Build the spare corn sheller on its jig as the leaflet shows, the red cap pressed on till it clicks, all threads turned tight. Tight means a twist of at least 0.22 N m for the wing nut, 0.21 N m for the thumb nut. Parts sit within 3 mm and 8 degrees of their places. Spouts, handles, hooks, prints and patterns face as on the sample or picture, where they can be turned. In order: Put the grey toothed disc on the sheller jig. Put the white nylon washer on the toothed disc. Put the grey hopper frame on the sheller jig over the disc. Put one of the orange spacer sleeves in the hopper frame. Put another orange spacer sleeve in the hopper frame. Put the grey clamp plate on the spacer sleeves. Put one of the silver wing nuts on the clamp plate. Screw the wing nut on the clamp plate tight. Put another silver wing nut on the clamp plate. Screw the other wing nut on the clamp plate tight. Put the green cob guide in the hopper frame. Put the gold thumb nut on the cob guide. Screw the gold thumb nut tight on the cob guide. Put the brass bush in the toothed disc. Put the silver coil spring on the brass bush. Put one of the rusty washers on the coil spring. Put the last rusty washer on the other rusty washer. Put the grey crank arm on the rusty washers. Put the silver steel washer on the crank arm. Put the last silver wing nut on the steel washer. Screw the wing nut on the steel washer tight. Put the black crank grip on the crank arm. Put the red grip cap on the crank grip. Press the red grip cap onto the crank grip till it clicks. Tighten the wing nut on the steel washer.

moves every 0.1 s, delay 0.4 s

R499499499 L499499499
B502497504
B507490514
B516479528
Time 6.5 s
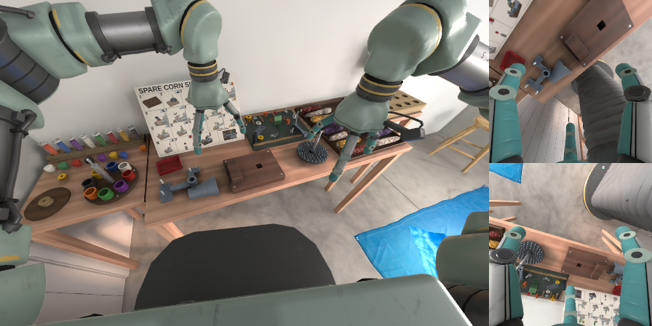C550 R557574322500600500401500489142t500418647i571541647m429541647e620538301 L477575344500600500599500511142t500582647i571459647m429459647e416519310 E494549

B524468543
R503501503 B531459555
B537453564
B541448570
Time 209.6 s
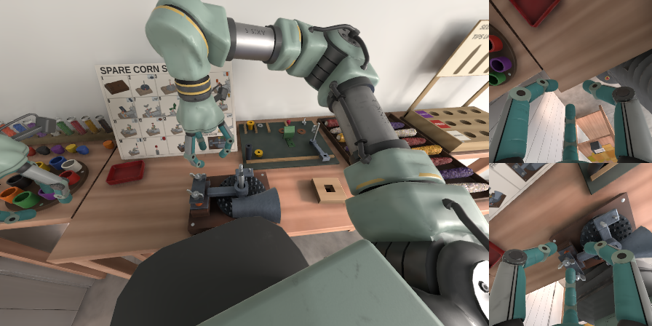C548 R475570322500600500557500418050t500467646i528517647m471517647e544525340 L401569289500600500599500512045t500530646i527485647m474484646e362520231 E478547

R552509544501557499500
R552509544500557499500
R552509543500557500500
R551510543500557500500
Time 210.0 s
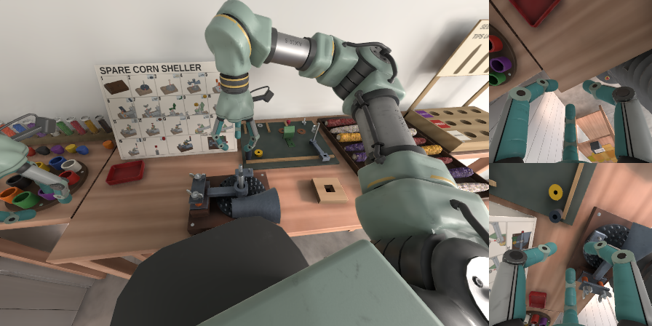C548 R494574339500600500486500401050t500467646i528517647m471517647e562531340 L401569289500600500599500512045t500530646i527485647m474484646e362520231 E478547

R551510543501557500500
R551510543500557499500
R551509543500557499500
R548508540500554500500
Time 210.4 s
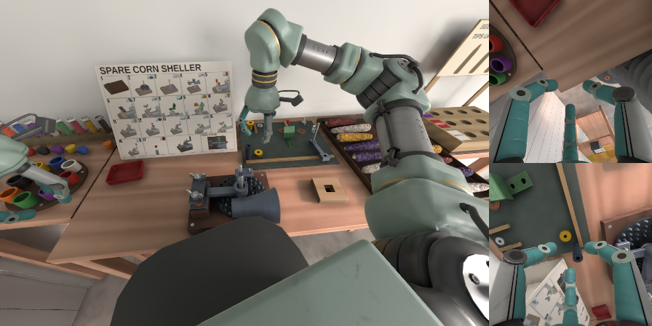C548 R511577354500600500428500431050t500467646i528517647m471517646e577536337 L401569289500600500599500512045t500530646i527485647m474484646e362520231 E478547

R543508536501548500500
R531510525501534500500
R519513515501520499500
R508510506501509499500
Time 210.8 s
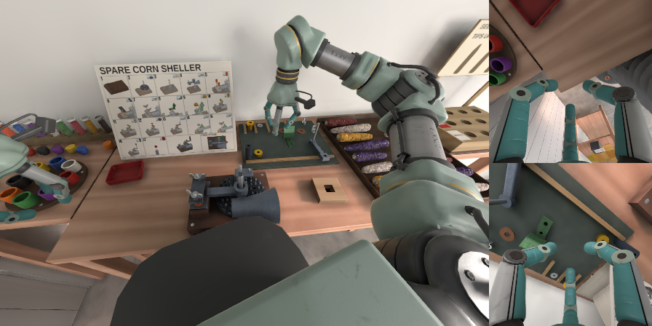C548 R528581369500600499400500491050t500467646i528517647m471517647e586540334 L401569289500600500599500512045t500530646i527485647m474484646e362520231 E478547

hold
R500500499
hold
hold
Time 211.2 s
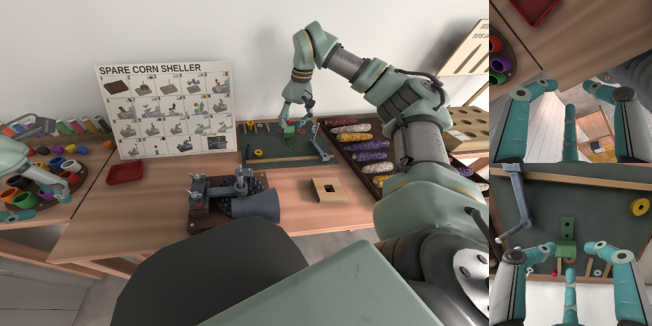C548 R540585379500600499407500536050t500467646i528517647m471517647e590544332 L401569289500600500599500512045t500530646i527485647m474484646e362520231 E478547

hold
hold
hold
hold
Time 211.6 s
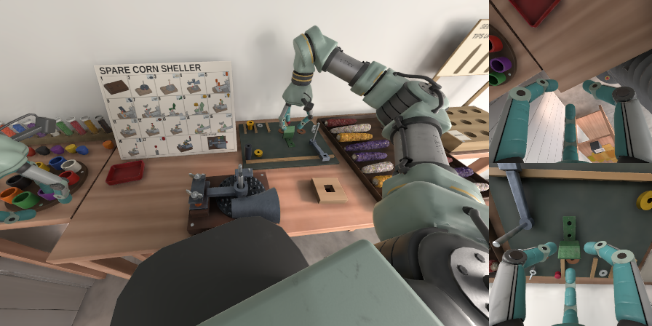C548 R541586380500600500408500539050t500467646i528517647m471517647e590545332 L401569289500600500599500512045t500530646i527485647m474484646e362520231 E478547

R499498498
R498498498
hold
hold
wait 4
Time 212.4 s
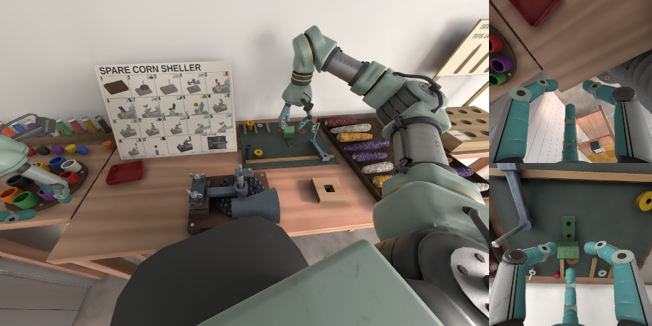C548 R540586379501600500408500538050t500467646i528517647m471517647e590545333 L401569289500600500599500512045t500530646i527485647m474484646e362520231 E478547

hold
R501507499
R502515498500500501500
R502523498
R501526498
R500525499
R500521499
R500513499
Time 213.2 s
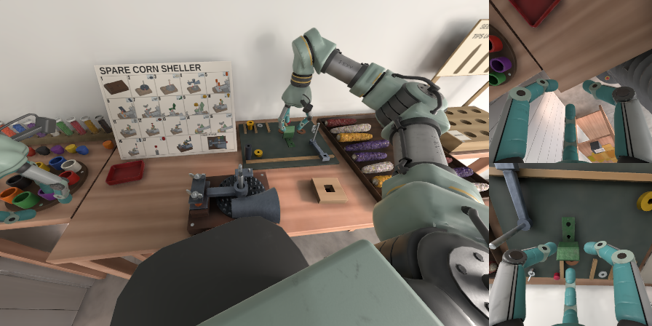C548 R540588379500600500408500538050t500467646i528517647m471517647e590546332 L401569289500600500599500512045t500530646i527485647m474484646e362520231 E478547

hold
hold
hold
Rt500503500i496498500m503498500
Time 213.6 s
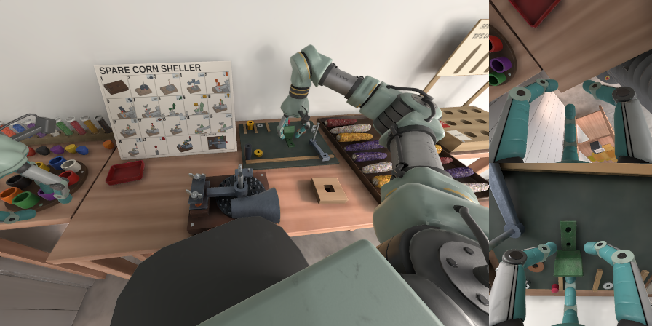C548 R540597379500600500408500538050t500467646i528517647m471517647e591551332 L401569289500600500599500512045t500530646i527485647m474484646e362520231 E478547

Rt500504500i495497500m504498500
Rt500504500m504498500
Rt500504500i495497500m504498500
Rt500504500i495497500m504498500
Rt500504500i495497500m504498500
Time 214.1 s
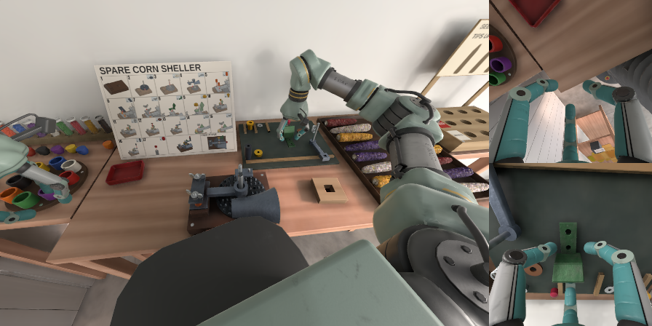C548 R540599379500600500408500538050t500467646i528517647m471517647e592552332 L401569289500600500599500512045t500530646i527485647m474484646e362520231 E478547

Rt500504500i495497500m504498500
Rt500504500i495497500m504497500
Rt500504500i495497500m504497500
Rt500504500i495497500m504497500
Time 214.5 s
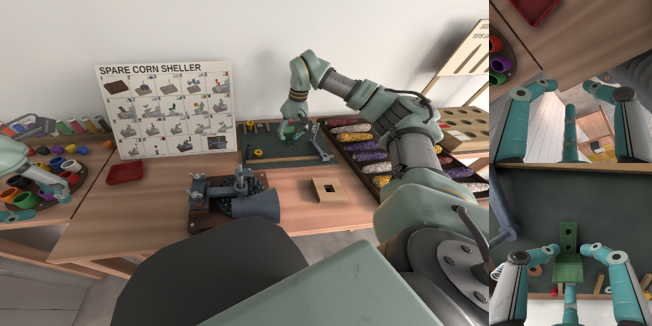C548 R540599379500600500408500538038t500473646i523513647m476514646e592552332 L401569289500600500599500512045t500530646i527485647m474484646e362520231 E478547

Rt500504500i495497499m504498500
Rt500504500i495497499m504498500
Rt500504500i495497500m504498500
Rt500504500m504498500
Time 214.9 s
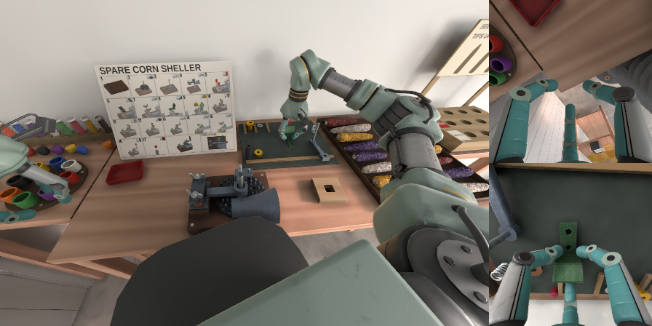C548 R540599379500600500408500538025t500479646i516509647m481511647e592552332 L401569289500600500599500512045t500530646i527485647m474484646e362520231 E478547

Rt500504500i496498500m505497500
Rt500504501i495497500m505497500
Rt500504501i499500500m501500500
Rt500505500m500500499
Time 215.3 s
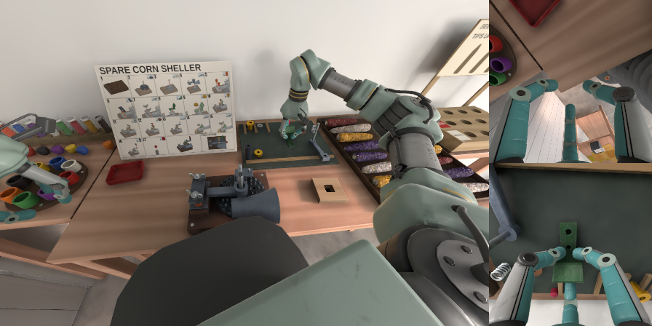C548 R540599379500600500408500538015t500483646i511506646m485508647e592552332 L401569289500600500599500512045t500530646i527485647m474484646e362520231 E478547

Rt500506499
Ri498499499m502499499
Rt500505497i492495496m509495496
Rt500509494i486492491m515491492
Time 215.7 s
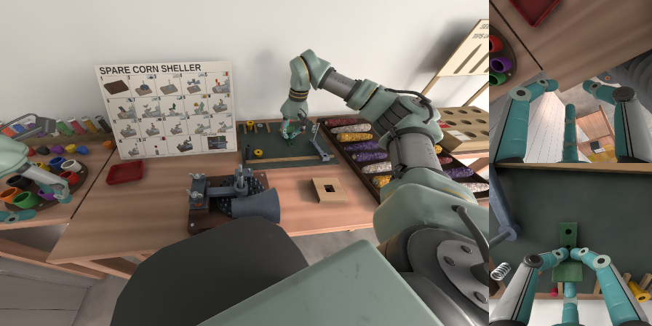C548 R540599379500600500408500538007t500488647i508504648m488506648e592552332 L401569289500600500599500512045t500530646i527485647m474484646e362520231 E478547

Rt500512493i482490488m518489489
Ri483491489
Rt500510494i486493491m514492491
Rt500508496i488494493m512493493
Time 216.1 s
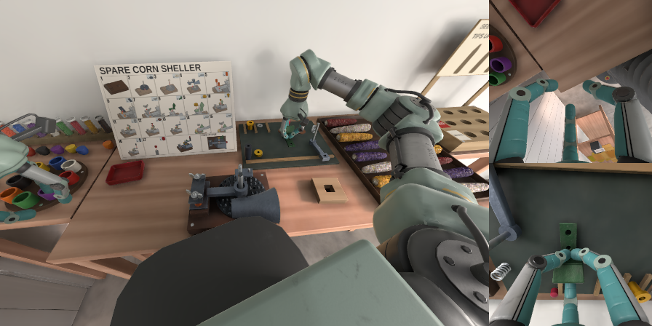C548 R540599379500600500408500538004t500492647i507504647m488507647e592552332 L401569289500600500599500512045t500530646i527485647m474484646e362520231 E478547

hold
hold
hold
hold
hold
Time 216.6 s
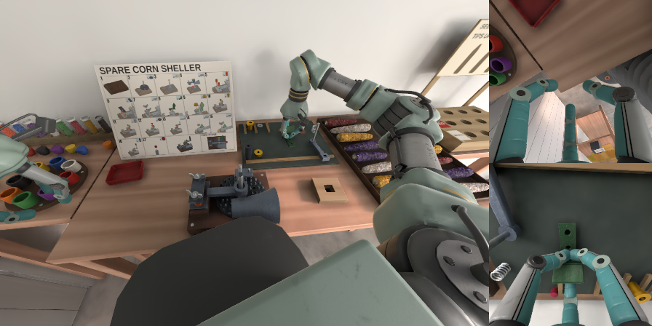C548 R540599379500600500408500538002t500493646i506502646m489506647e592552332 L401569289500600500599500512045t500530646i527485647m474484646e362520231 E478547

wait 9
R500489498500499500500
R499481497500495500500
R496476493500484500500
R493478488500470500500
R489482483500457500500t500509495i487493492m514492492
R488486479501448500500t500511494i485493490m515491491
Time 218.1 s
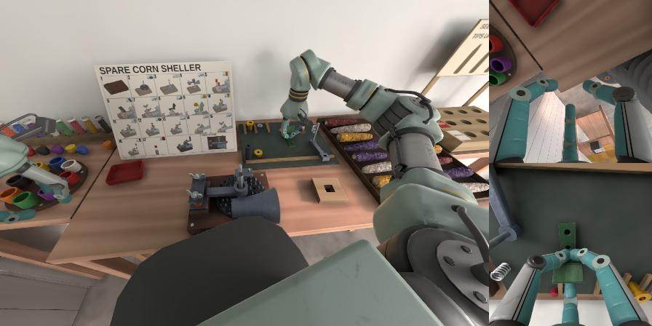C548 R540599379500600500408500538002t500492646i506502646m489506647e592552332 L401569289500600500599500512045t500530646i527485647m474484646e362520231 E478547

R486488478501444500500t500512493i483492489m517490490
R486489477501442501500
R486489477500442501500
R486490477500442501500i484492489
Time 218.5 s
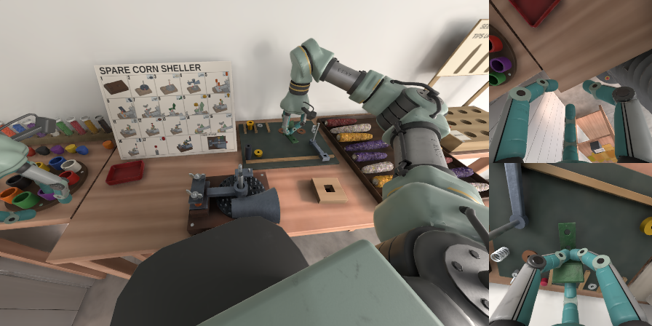C548 R539592377500600500402500518002t500492646i506502646m489506647e592547332 L401569289500600500599500512045t500530646i527485647m474484646e362520231 E478547

R486490477500442500500
R486489477501442500500
R486489477501442500500
R486489477501442501500
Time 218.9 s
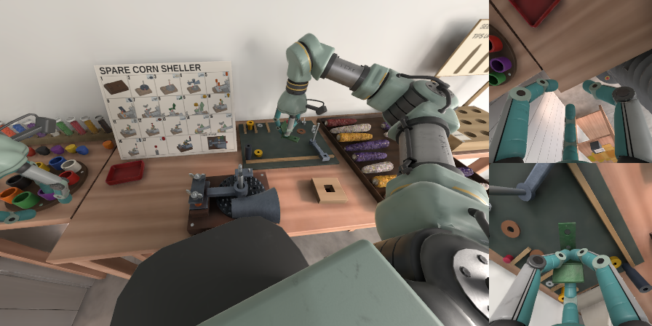C548 R534588369499600501415499448002t500493646i506502646m490506647e593543331 L401569289500600500599500512045t500530646i527485647m474484646e362520231 E478547

R486490477501442501500
R486490478502442501500
R486489478502442501500
R486489477502442500500
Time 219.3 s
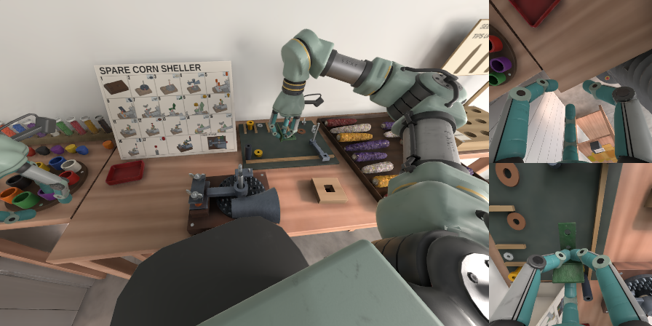C548 R529585361498600500466500406002t500493646i506502646m490506647e592539331 L401569289500600500599500512045t500530646i527485647m474484646e362520231 E478547

R486489477501442501500
R486490477501442500500
R487490477502442501500
R487490477502442501500
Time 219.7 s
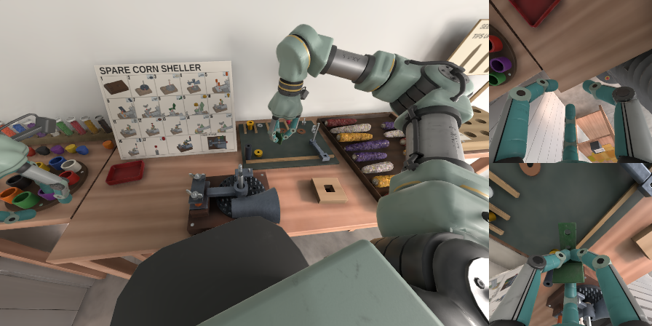C548 R524582354497600501532501405002t500493646i506502646m490506647e591536330 L401569289500600500599500512045t500530646i527485647m474484646e362520231 E478547

R487489477502442501500
R486489477502442501500
R486489478503442501500
R486490478503442501500
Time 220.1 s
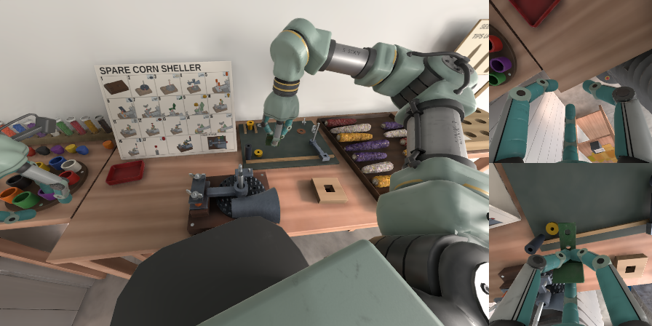C548 R520579347497600500584503446002t500493646i506502646m490506647e589532331 L401569289500600500599500512045t500530646i527485647m474484646e362520231 E478547

R486490478503442501500
R487490477502443500500
R487490479502446500500
R489492481502451501500
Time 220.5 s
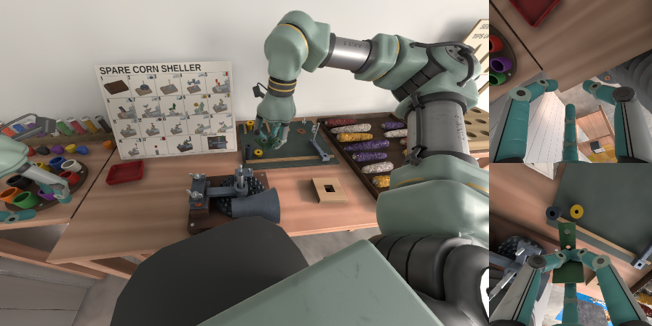C548 R515576339495600500599505511002t500493646i506502646m490506647e587528331 L401569289500600500599500512045t500530646i527485647m474484646e362520231 E478547

R492499486501465501500
R496506490501478501500
R498507495
hold
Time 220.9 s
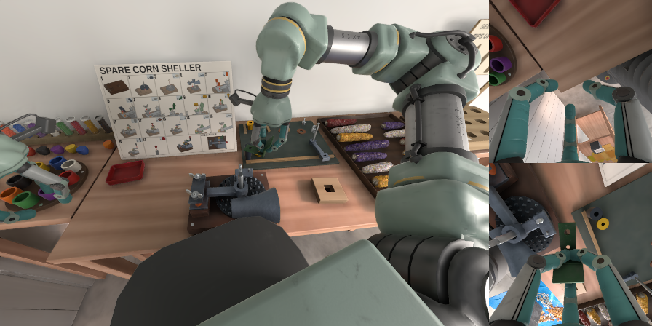C548 R510573332495600500572504570002t500493646i506502646m490506647e583524332 L401569289500600500599500512045t500530646i527485647m474484646e362520231 E478547

hold
R501499499500500500500
hold
hold
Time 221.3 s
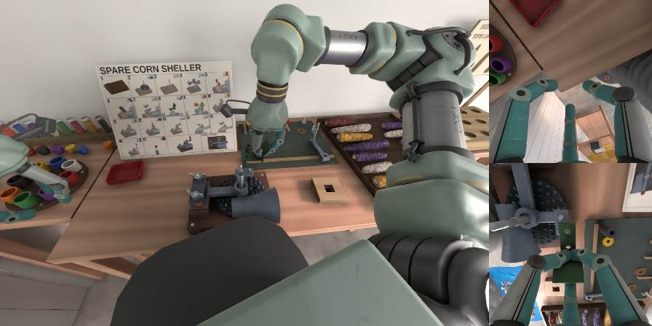C548 R508574329494600500545503589002t500493646i506502646m490506647e581523332 L401569289500600500599500512045t500530646i527485647m474484646e362520231 E478547

hold
hold
hold
hold
R501499500
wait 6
R495501494500501498500
R489504490500502496500
R486507487500502496500
R488508489500502496500
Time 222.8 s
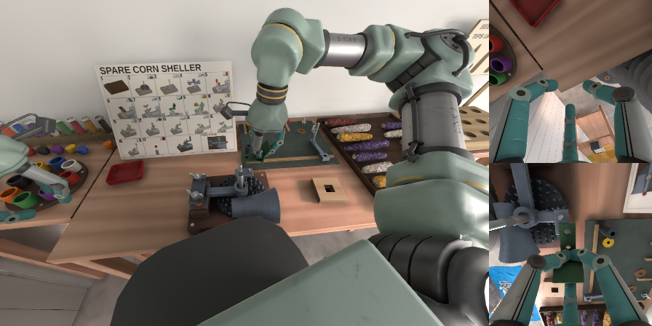C548 R508575329494600499544503590002t500493646i506502646m490506647e581524332 L401569289500600500599500512045t500530646i527485647m474484646e362520231 E478547

R493509493
R498510496
R500507498
hold
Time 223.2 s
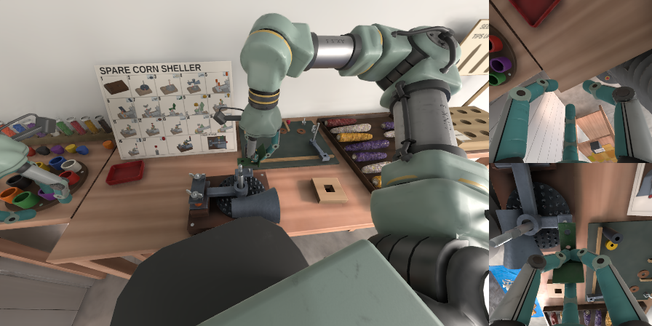C548 R505577326498600500546501589002t500493646i506502646m490506647e577523334 L401569289500600500599500512045t500530646i527485647m474484646e362520231 E478547

hold
hold
hold
R501503499
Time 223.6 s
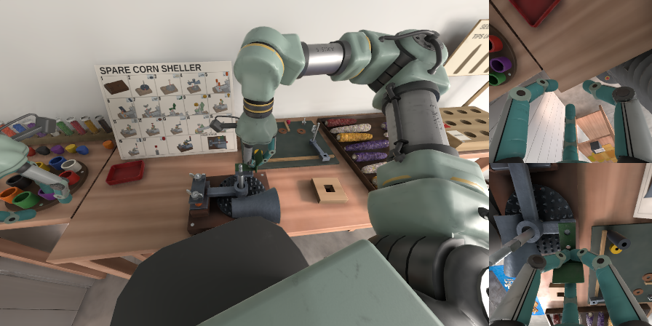C548 R504580325500600499547501588002t500493646i506502646m490506647e573524336 L401569289500600500599500512045t500530646i527485647m474484646e362520231 E478547

R501507499
R501510499
R501510500
hold
R501503499
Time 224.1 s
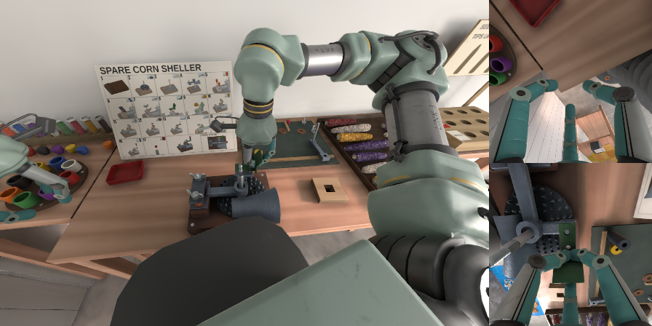C548 R504581325499600499547501588002t500493646i506502646m490506647e573524336 L401569289500600500599500512045t500530646i527485647m474484646e362520231 E478547

hold
hold
hold
Rt500509495i488494492m513493492
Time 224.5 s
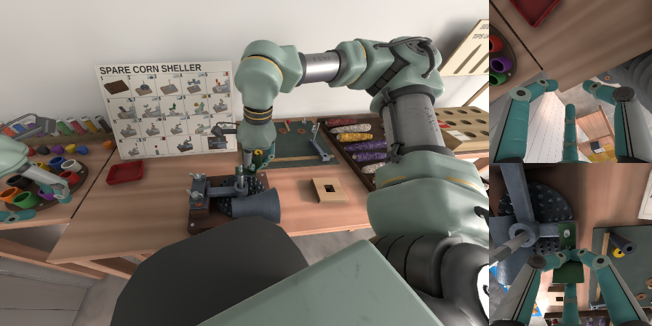C548 R504584325499600499547501588001t500493646i506502646m490506647e574527336 L401569289500600500599500512045t500530646i527485647m474484646e362520231 E478547

Rt500503499i496498498m504497498
Rt500499500i501500500m499500500
Rt500498500i502501500m498501500
Rt500497500i502502500m498501500
Rt500496500i503502500m497502500
Rt500487500i512509500m491506500
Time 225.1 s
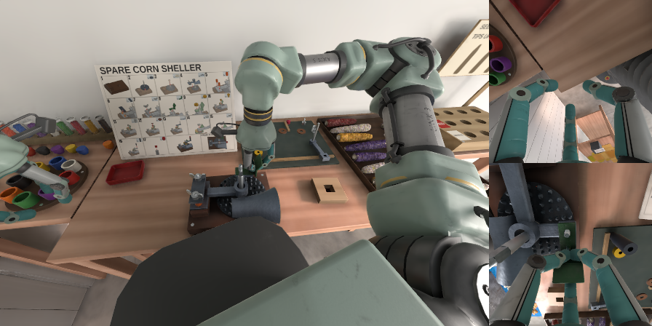C548 R504584325499600499547501588004t500491647i507502647m488506647e574527336 L401569289500600500599500512045t500530646i527485647m474484646e362520231 E478547

Rt500487500i512508500m492505500
Rt500491500i509506500m495503500
hold
hold
hold
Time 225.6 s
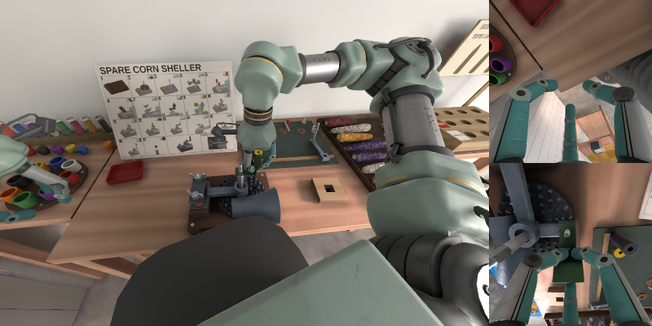C548 R504584325499600499547501588015t500485647i512506646m484509647e574527336 L401569289500600500599500512045t500530646i527485647m474484646e362520231 E478547

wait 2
R501498499
R502492500
R504485500
R506477500
R508473499
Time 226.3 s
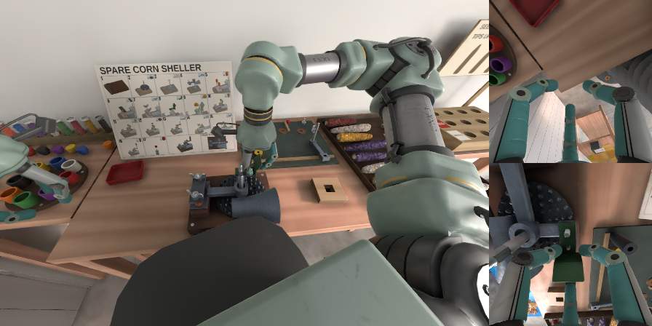C548 R504584325499600499547501588032t500476647i521511646m479512647e574527336 L401569289500600500599500512045t500530646i527485647m474484646e362520231 E478547

R508475500
R507479500
R504487500
hold
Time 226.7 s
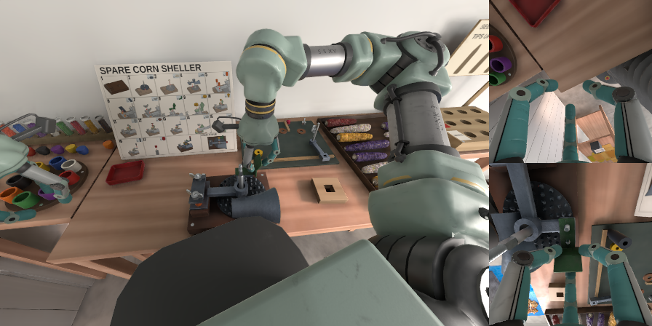C548 R505579325499600499547501588032t500476647i521511646m479512647e575525335 L401569289500600500599500512045t500530646i527485647m474484646e362520231 E478547

R501497499
hold
hold
R501490500t500496500i503503500m496502500
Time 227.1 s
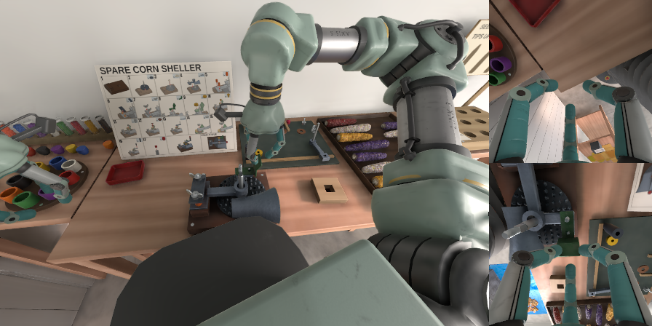C548 R507573325499600499547501588032t500476647i521511646m479512647e577521333 L401569289500600500599500512045t500530646i527485647m474484646e362520231 E478547

R501483505500499500500
R502484519500495500500i503502500
R504493535500491500500
R506504551500487500500
R507512559501485500500
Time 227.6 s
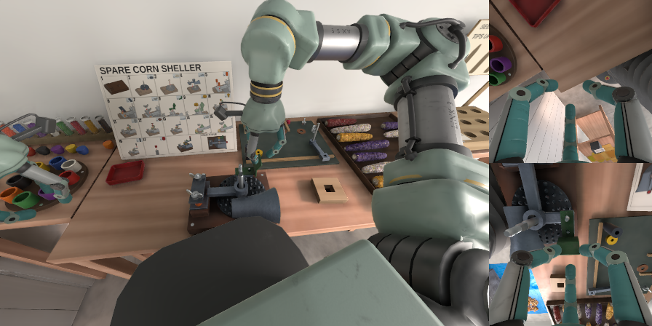C548 R507572326499600499547501588036t500474647i522513646m478513647e577520333 L401569289500600500599500512045t500530646i527485647m474484646e362520231 E478547

R507522557501485500500
R506530548501487500500
R504539534501491500500
R503543522501495500500
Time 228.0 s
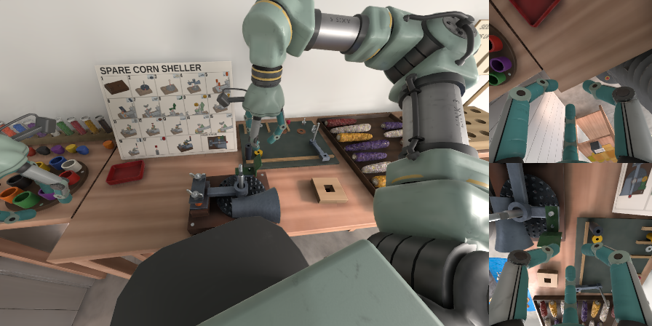C548 R508570338499600499537501593040t500472647i524514647m476514647e578519332 L401569289500600500599500512045t500530646i527485647m474484646e362520231 E478547

R502540510501497500500
R501532503
R500519500
hold
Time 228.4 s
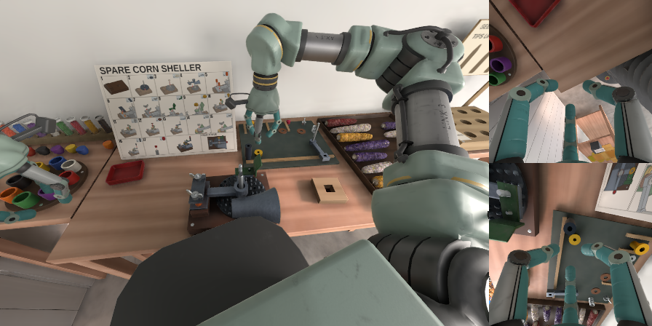C548 R509578352500600499525501597040t500472647i524514647m476514647e578523334 L401569289500600500599500512045t500530646i527485647m474484646e362520231 E478547

hold
hold
hold
hold
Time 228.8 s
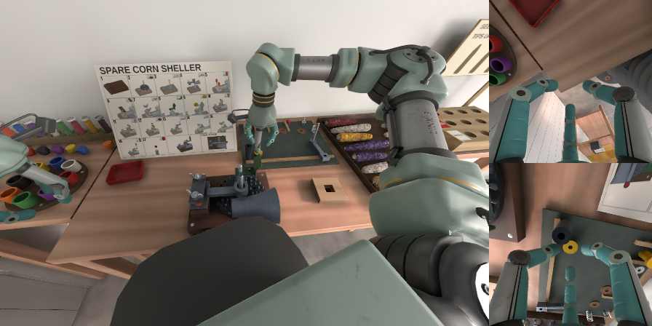C548 R510591355500600499522501597040t500472647i524514647m476514647e578530336 L401569289500600500599500512045t500530646i527485647m474484646e362520231 E478547

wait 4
R501507498
R502515498500501499500
R502521498
R502520499
R501513499
hold
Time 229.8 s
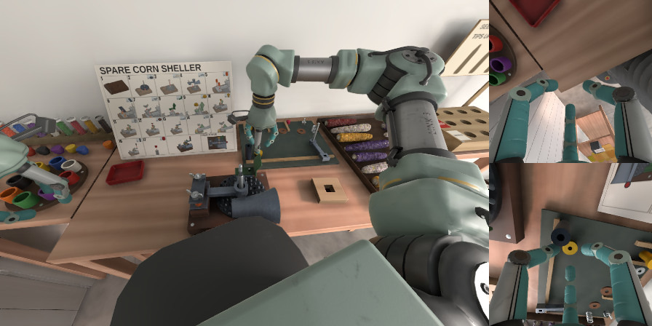C548 R510592355500600500522500597040t500472647i524514647m476514647e578531336 L401569289500600500599500512045t500530646i527485647m474484646e362520231 E478547

hold
hold
Rt500505500i496497500m505497499
R500500500
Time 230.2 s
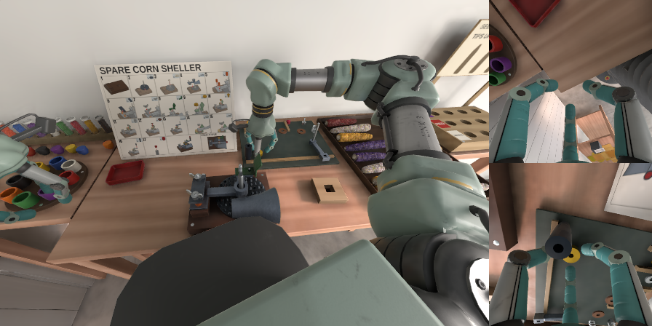C548 R510599355501600499523500597040t500472647i524514647m476514647e578534337 L401569289500600500599500512045t500530646i527485647m474484646e362520231 E478547

R500502500i496498500
R500503500t500503499i496498499m505497499
R500502502t500506498i492495497m509495497
R500500504t500500501i499500500m500500501
Rt500499501i501501501m498501501
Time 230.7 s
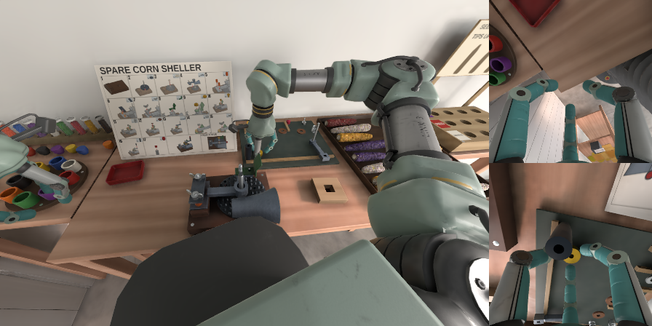C548 R510599355500600499523500597034t500476647i522512647m479512647e578535337 L401569289500600500599500512045t500530646i527485647m474484646e362520231 E478547

Rm497502501
R501500500
Rm499500500
hold
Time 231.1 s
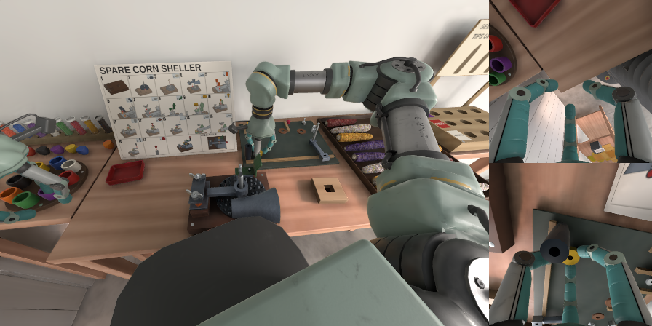C548 R510600356500600500523500597026t500478646i518510646m483510646e577535337 L401569289500600500599500512045t500530646i527485647m474484646e362520231 E478547

hold
R500497499t500495500i505503500m496503500
hold
hold
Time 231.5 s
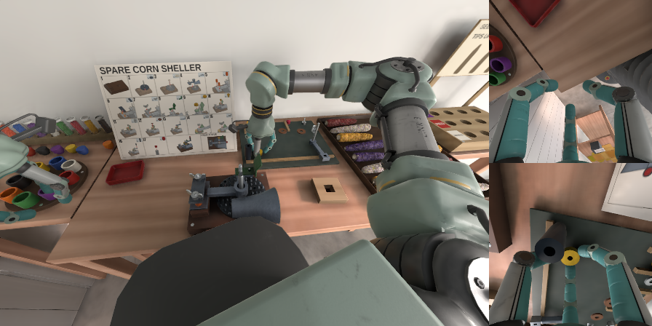C548 R510600356501600500523500597030t500477647i519511647m480511647e577535337 L401569289500600500599500512045t500530646i527485647m474484646e362520231 E478547

R500499499
R501500499
hold
hold
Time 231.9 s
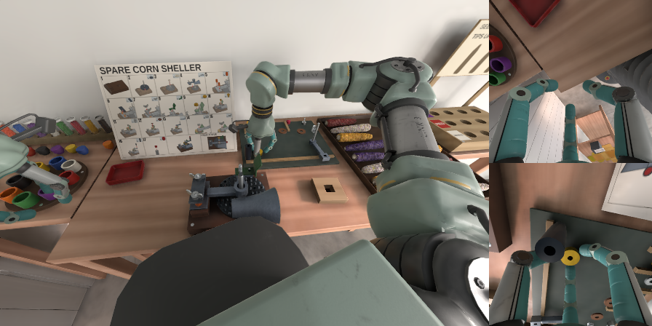C548 R510600356501600500523500597034t500475647i521512647m478512647e577535337 L401569289500600500599500512045t500530646i527485647m474484646e362520231 E478547

hold
Rt500505500i496498500m504497500
Ri495497500m505497500
Rt500506500m505497500
Rt500506500i495497500m505497500
Rt500506500i495497500m505497500
Rt500501500i499499500m503499500
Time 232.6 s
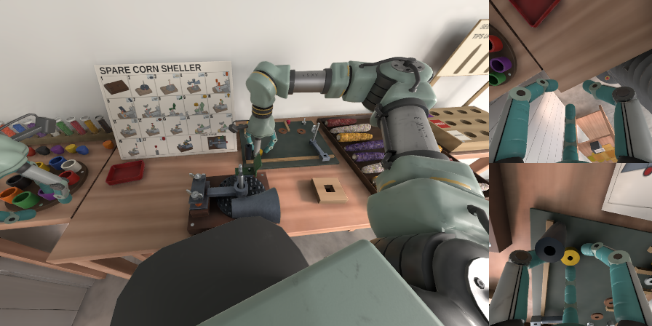C548 R510600356500600500523500597039t500473647i524514647m476514647e577535337 L401569289500600500599500512045t500530646i527485647m474484646e362520231 E478547

Rt500504498i494496497m506496497
Rt500509496i489493494m511493494
Rt500512494i485491492m514491492
hold
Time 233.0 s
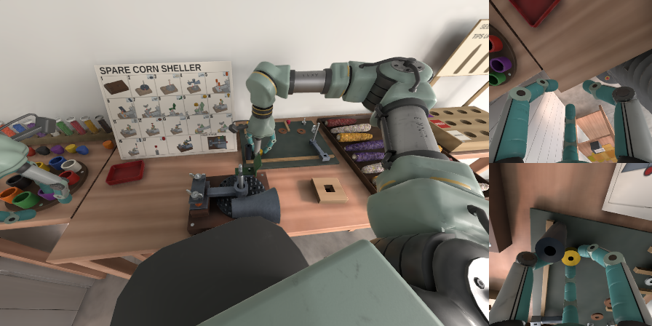C548 R510600356500600500523500597026t500480647i519511647m482511648e577535337 L401569289500600500599500512045t500530646i527485647m474484646e362520231 E478547

Ri486492493m513492493
hold
hold
hold
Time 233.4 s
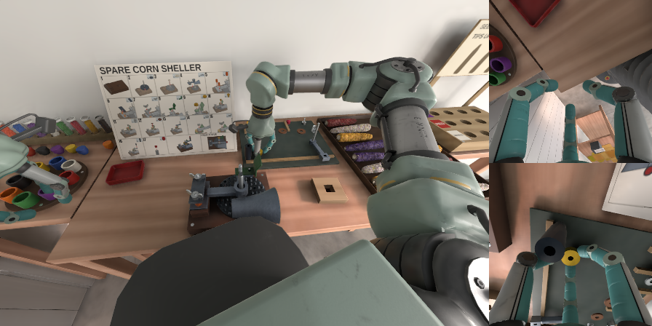C548 R510600356501600500523500597024t500481647i518510647m483510647e577535337 L401569289500600500599500512045t500530646i527485647m474484646e362520231 E478547

R500488499
R500476499
R500460499
R499450497500498500500
R496446492500494500500
